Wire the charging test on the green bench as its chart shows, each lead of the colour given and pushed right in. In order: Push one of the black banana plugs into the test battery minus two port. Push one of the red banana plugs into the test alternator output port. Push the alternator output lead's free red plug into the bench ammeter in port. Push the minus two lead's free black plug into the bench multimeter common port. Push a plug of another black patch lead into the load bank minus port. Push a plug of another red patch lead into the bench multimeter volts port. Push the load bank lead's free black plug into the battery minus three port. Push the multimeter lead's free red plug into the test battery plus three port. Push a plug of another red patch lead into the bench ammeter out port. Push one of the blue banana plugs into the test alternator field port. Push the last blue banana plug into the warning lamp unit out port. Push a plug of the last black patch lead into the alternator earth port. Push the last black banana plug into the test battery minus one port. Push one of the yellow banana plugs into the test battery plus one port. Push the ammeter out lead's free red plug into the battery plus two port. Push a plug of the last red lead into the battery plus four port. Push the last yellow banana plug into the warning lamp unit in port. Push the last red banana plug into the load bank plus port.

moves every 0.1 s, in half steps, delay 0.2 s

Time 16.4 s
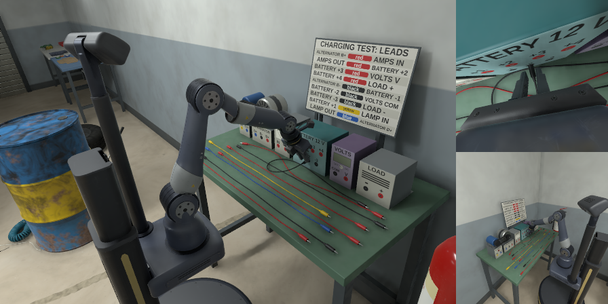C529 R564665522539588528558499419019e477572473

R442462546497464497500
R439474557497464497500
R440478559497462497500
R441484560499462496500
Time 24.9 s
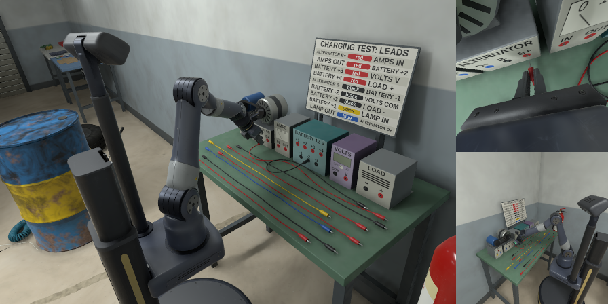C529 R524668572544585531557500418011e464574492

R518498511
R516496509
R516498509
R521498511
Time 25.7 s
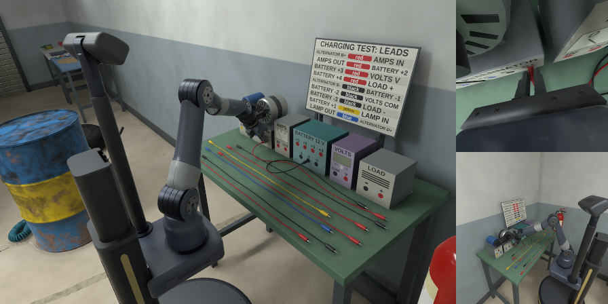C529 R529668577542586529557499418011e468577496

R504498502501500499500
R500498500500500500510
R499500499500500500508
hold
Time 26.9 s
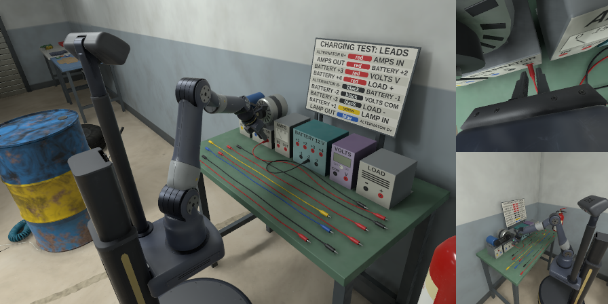C529 R527662573543586527555499417019e465574492

R552478402500522500500
R552482402499522501500
R554484401499522501500
R555488403500522500500
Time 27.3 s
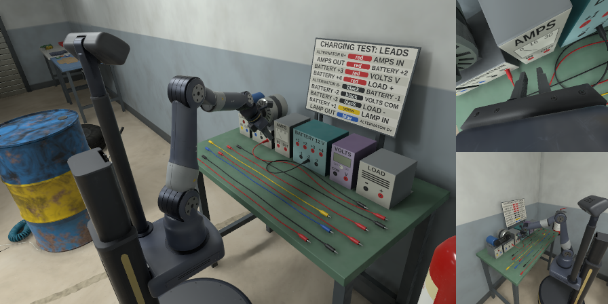C529 R534654555546586521542500409022e462570481

R555492403500524500500
R555494405500524500500
R556496407499522499500
R559498404497522500500
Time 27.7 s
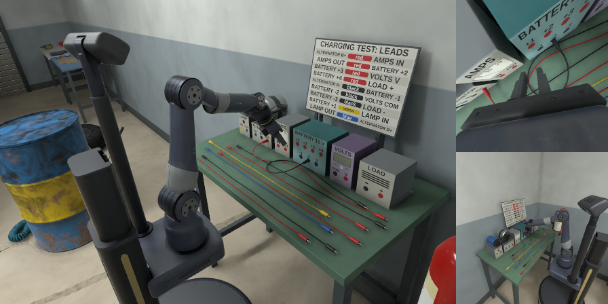C529 R546652534548587513526500403022e462568473

R558500406499522501500
R557500404500522500500
R557500404499522499500
R558500406499524499500
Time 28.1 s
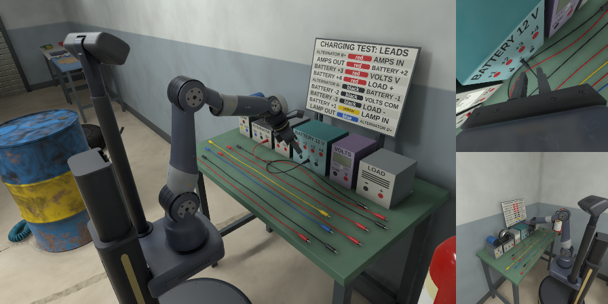C529 R557652517549587505511500401022e465568470

R558500406500524500500
R558498406500522500500
R558500406499522499500
R558502408499522499500
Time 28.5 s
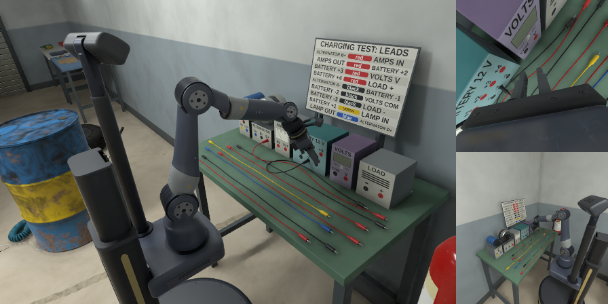C529 R571652494549587496492500400022e470569467

R558504408497522500500
R561508409499522501500
R563512412500522500500
R566516415499522499500
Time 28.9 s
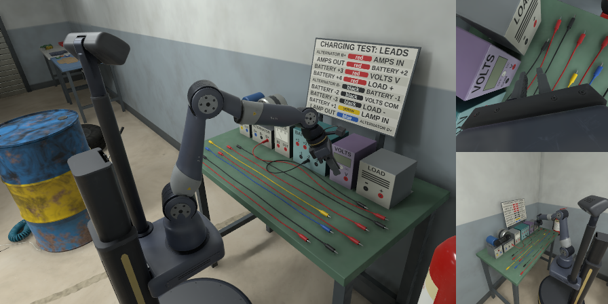C529 R583652476548587489478500403022e479572464

R564518419499522499500
R564524422499522499500
R559536428500522500500
R550548445500522500500
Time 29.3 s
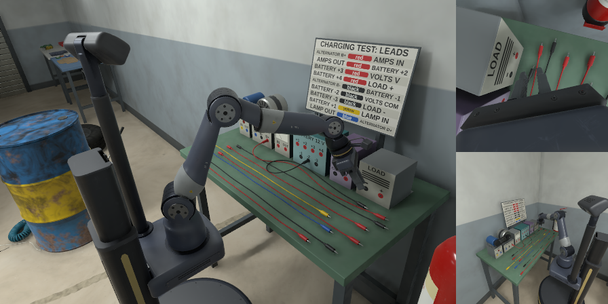C529 R597655457545587480462499408022e493579460

R532548469499518499500
R513540491499510499500
R503520500
R499506501500502500500
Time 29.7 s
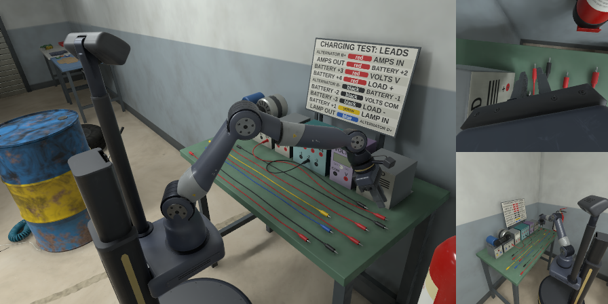C529 R610665443541587473446499416022e506588457

hold
hold
hold
hold
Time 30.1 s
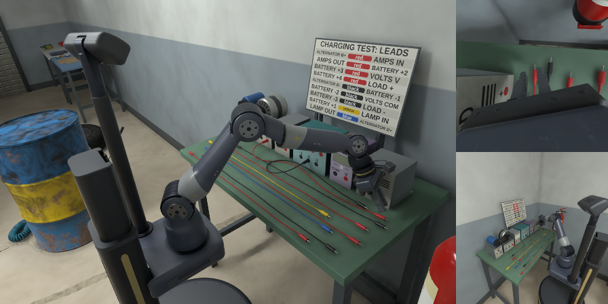C529 R610668443540587472444499417022e507590458

hold
R497498503
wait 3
R496504498499506499500
R496510498499514499500
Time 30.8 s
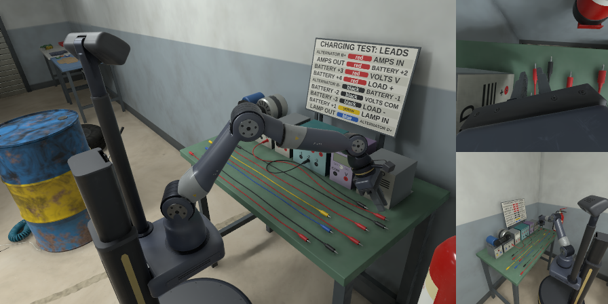C529 R610668443540587472444499417022e507590458

R494520500500520497500
R493526498500524497500
R493532498500518500500
R497532500
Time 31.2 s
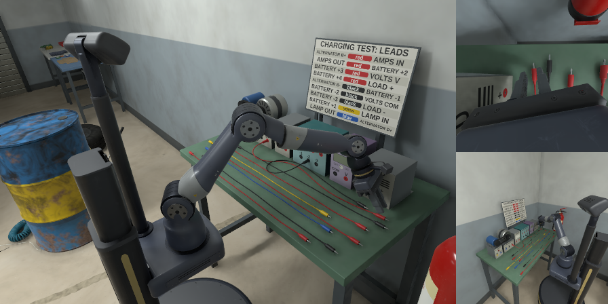C529 R609671443538587468437499423022e508591459

R499522499500502500500
R497510500
hold
hold
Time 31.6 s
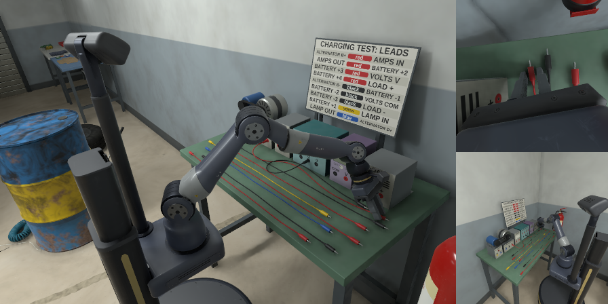C529 R609677443535587465430499428022e511594459

R497502500500500500478
hold
hold
hold
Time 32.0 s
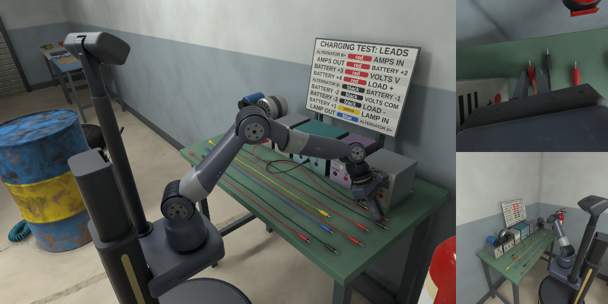C529 R609677443536586464430500428018e511593460

R497498497
R497484497
R497464500500498500500
R485442508500490500500
R472428520500482500500
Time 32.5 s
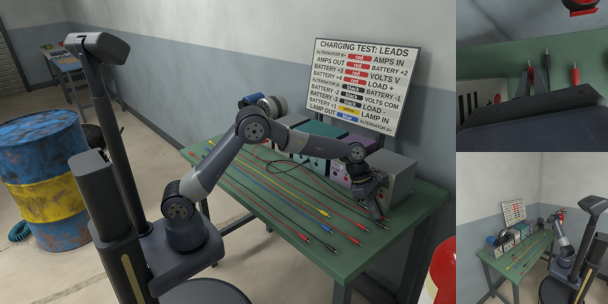C529 R609676443536586464430499428011e510593459

R454432538500476500500
R440448559500474500500
R434458570500472500500
R433462573501474501500
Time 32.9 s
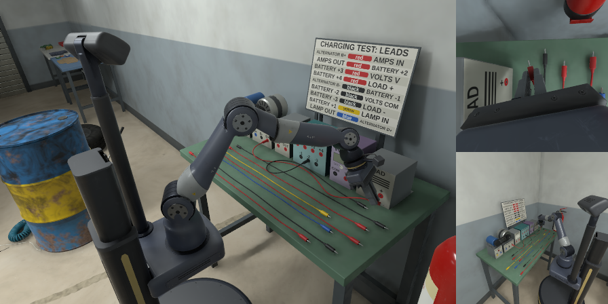C529 R605664446539586468437499422011e501584460

R433468575501474501500
R434476580501472501500
R437484583500472500500
R440490583500474500500
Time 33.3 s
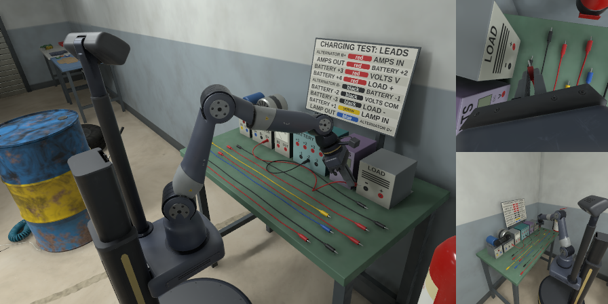C529 R590656461545586476454499411011e485574463

R440496589501472501500
R440498589501472501500
R443500586501474501500
R441500587501474501500
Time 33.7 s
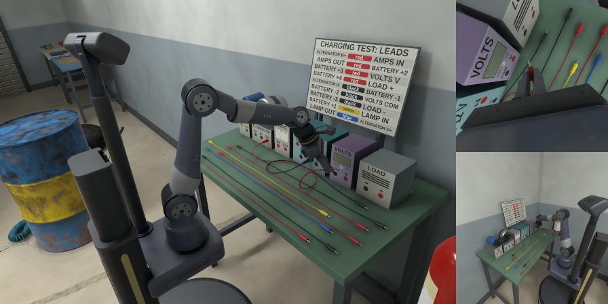C529 R577653479549586486474499403011e473570465

R441500587500472500500
R440500589500472500500
R441500590501472501500
R442502589501472501500
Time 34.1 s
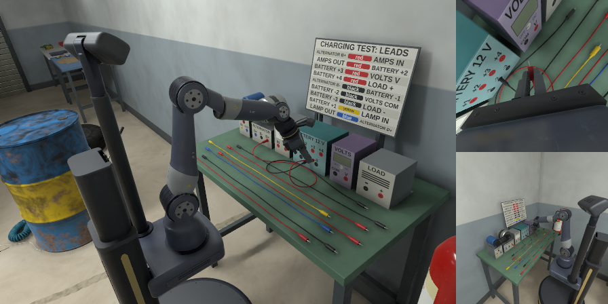C529 R564653499550586496494499400011e465568467

R442504589500472500500
R442508589500472500500
R445514589501472501500
R447522588501474501500
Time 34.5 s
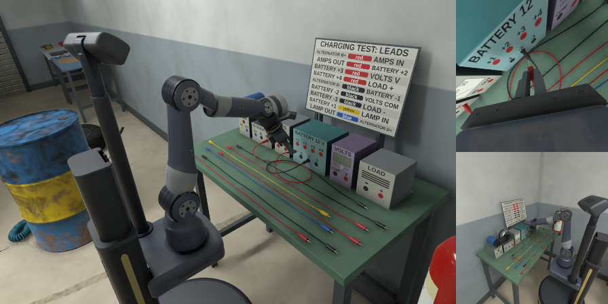C529 R549653521550586508518498402011e460567469

R448528589501474501500
R451532586501472501500
R464538580501472501500
R478546571501472501500
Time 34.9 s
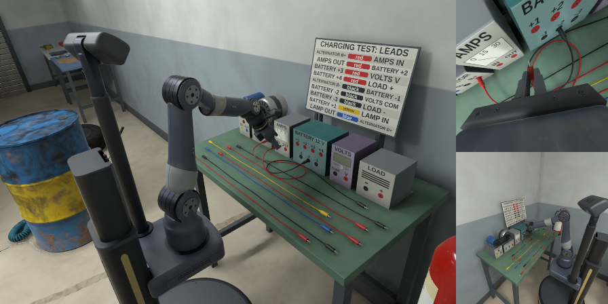C529 R537658540547587517538498407011e461568475

R496544547501478499500
R510532523501488499500
R511516506
R504504499500498500500
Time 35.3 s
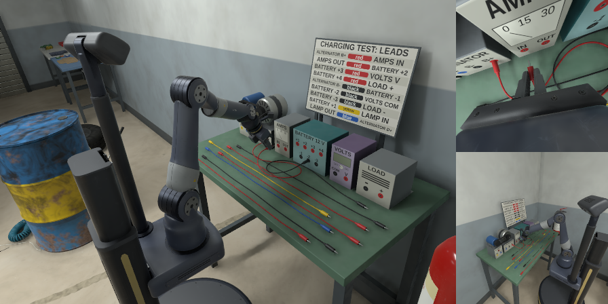C529 R532666555542587526554499416011e465571483

R500500497
hold
hold
hold
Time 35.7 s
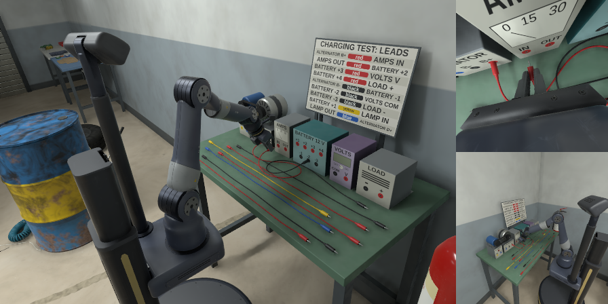C529 R533670557542587527557499418011e466572485

R500498497
R502500496
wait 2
R499498499
hold
R504496502
R512496508501500501500
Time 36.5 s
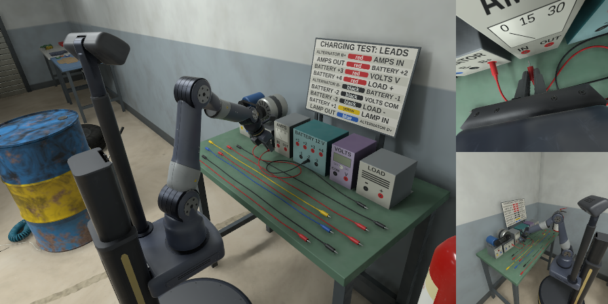C529 R533670556542587527557499418011e467572485

R518496511
R518496511
R518496511
R518498511
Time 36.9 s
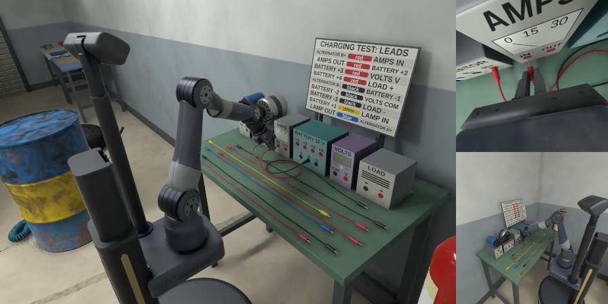C529 R536669558541587528557499418011e468573486

R519498512
R519498512
R518498511
hold
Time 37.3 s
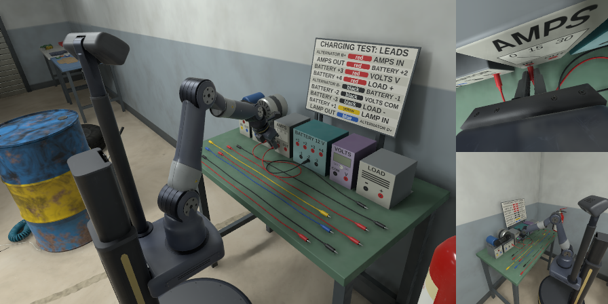C529 R539669560540588527557499418011e470574488

hold
R504498502501500499500
R499498499500500500510
R499498499500500500508
hold
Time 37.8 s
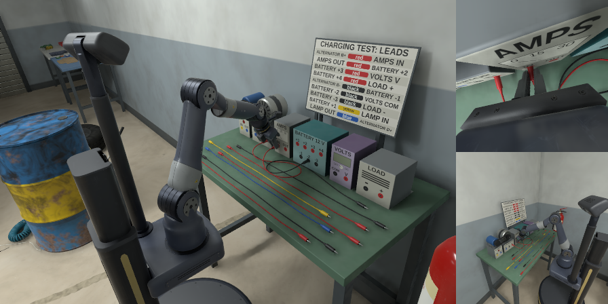C529 R540669561540588527557499418011e471575489

hold
R497496497
R492484491
R487468485500502500500
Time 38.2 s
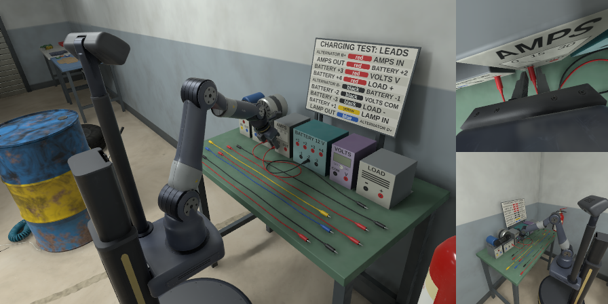C529 R540669561540588527557499418019e471575489

R486448469501510501500
R491438451503520500503
R513446427503526500500
R536464411501528501500
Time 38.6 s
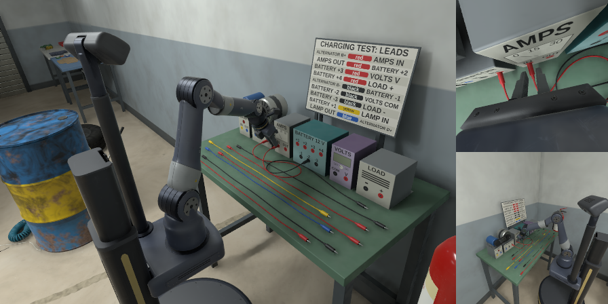C529 R537663558541588526554500416019e467572484

R549476405500530500500
R551482404500530500500
R552486402500530500500
R554490404501530499500
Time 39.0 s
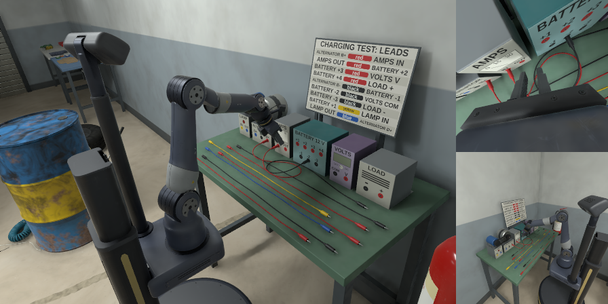C529 R544654540545587518536501407022e463569475

R555494403501530499500
R554498407500530500500
R555500405500530500500
R555500405501530499500
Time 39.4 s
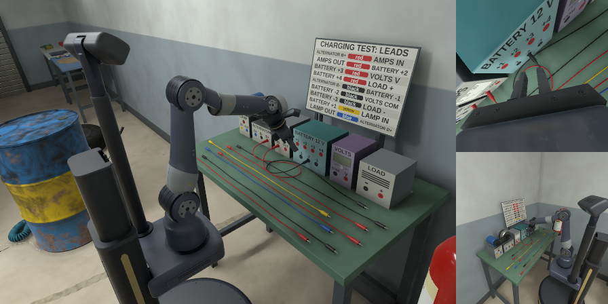C529 R555652519548587509514502401022e464568470

R555500405501530499500
R555500405500530500500
R556502407501530499500
R556504407501528499500
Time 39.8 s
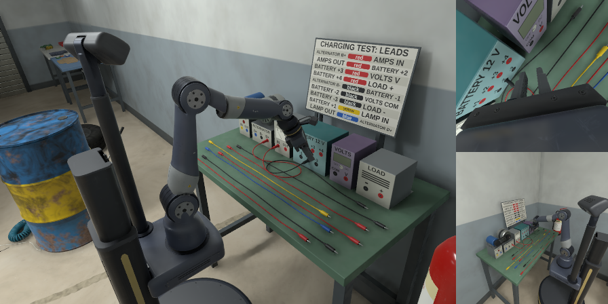C529 R567652499549587499491503400022e468569467

R559508410500528500500
R562512413499530499500
R566520417500530497500
R565526423500530497500
